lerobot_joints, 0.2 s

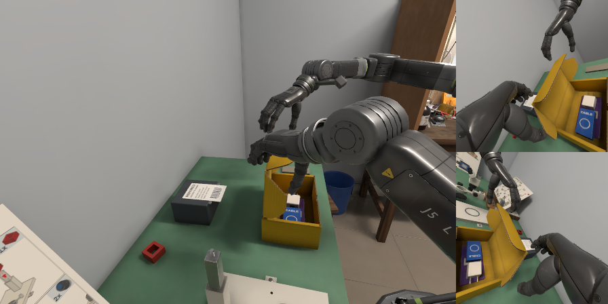R joints 104 53 -92 93 100 -37 -6, 603 -172 216, 25 23 -94, 68 65 34, 80, tips 15 -1 124, 21 94 126, 4 94 125, -13 95 122, -27 96 107. L joints 74 31 -48 89 72 -62 -3, 610 68 214, 22 -25 -94, -62 70 -34, 78, tips 15 -1 125, 21 -94 126, 4 -94 125, -12 -95 122, -27 -93 108. Torso joints 237. Base. Camera 618 483 471, 20 -87 -44, -98 -19 -7
{"right_j1.pos": 103.5, "right_j2.pos": 53.3, "right_j3.pos": -92.4, "right_j4.pos": 93.1, "right_j5.pos": 99.9, "right_j6.pos": -37.0, "right_j7.pos": -5.9, "right_grip.pos": 83, "right_thumb_x.pos": 15.1, "right_thumb_y.pos": -0.9, "right_thumb_z.pos": 124.1, "right_index_x.pos": 21.2, "right_index_y.pos": 94.2, "right_index_z.pos": 125.6, "right_middle_x.pos": 4.2, "right_middle_y.pos": 93.9, "right_middle_z.pos": 125.4, "right_ring_x.pos": -12.9, "right_ring_y.pos": 95.4, "right_ring_z.pos": 121.9, "right_little_x.pos": -27.2, "right_little_y.pos": 95.7, "right_little_z.pos": 106.7, "left_j1.pos": 74.3, "left_j2.pos": 31.1, "left_j3.pos": -47.7, "left_j4.pos": 89.3, "left_j5.pos": 71.6, "left_j6.pos": -62.4, "left_j7.pos": -2.6, "left_grip.pos": 81, "left_thumb_x.pos": 15.1, "left_thumb_y.pos": -1.0, "left_thumb_z.pos": 124.9, "left_index_x.pos": 20.9, "left_index_y.pos": -93.8, "left_index_z.pos": 125.7, "left_middle_x.pos": 4.1, "left_middle_y.pos": -94.3, "left_middle_z.pos": 125.3, "left_ring_x.pos": -12.4, "left_ring_y.pos": -95.1, "left_ring_z.pos": 121.5, "left_little_x.pos": -27.4, "left_little_y.pos": -93.3, "left_little_z.pos": 107.6, "t1.pos": 236.6, "forward.pos": 0.0, "left.pos": 0.0, "turn_left.pos": 0.0}

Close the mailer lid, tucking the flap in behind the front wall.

{"right_j1.pos": 103.6, "right_j2.pos": 52.6, "right_j3.pos": -92.8, "right_j4.pos": 93.6, "right_j5.pos": 98.4, "right_j6.pos": -36.4, "right_j7.pos": -3.9, "right_grip.pos": 83, "right_thumb_x.pos": 15.2, "right_thumb_y.pos": -1.2, "right_thumb_z.pos": 124.8, "right_index_x.pos": 21.2, "right_index_y.pos": 94.7, "right_index_z.pos": 125.7, "right_middle_x.pos": 4.1, "right_middle_y.pos": 93.2, "right_middle_z.pos": 125.4, "right_ring_x.pos": -12.9, "right_ring_y.pos": 95.2, "right_ring_z.pos": 122.0, "right_little_x.pos": -27.3, "right_little_y.pos": 96.1, "right_little_z.pos": 106.5, "left_j1.pos": 74.5, "left_j2.pos": 30.8, "left_j3.pos": -46.8, "left_j4.pos": 85.2, "left_j5.pos": 75.6, "left_j6.pos": -62.1, "left_j7.pos": -9.3, "left_grip.pos": 83, "left_thumb_x.pos": 15.3, "left_thumb_y.pos": 0.1, "left_thumb_z.pos": 124.7, "left_index_x.pos": 20.9, "left_index_y.pos": -94.1, "left_index_z.pos": 125.7, "left_middle_x.pos": 4.1, "left_middle_y.pos": -94.7, "left_middle_z.pos": 125.3, "left_ring_x.pos": -12.4, "left_ring_y.pos": -94.9, "left_ring_z.pos": 121.6, "left_little_x.pos": -28.2, "left_little_y.pos": -95.7, "left_little_z.pos": 106.3, "t1.pos": 236.6, "forward.pos": 0.0, "left.pos": 0.0, "turn_left.pos": 0.0}
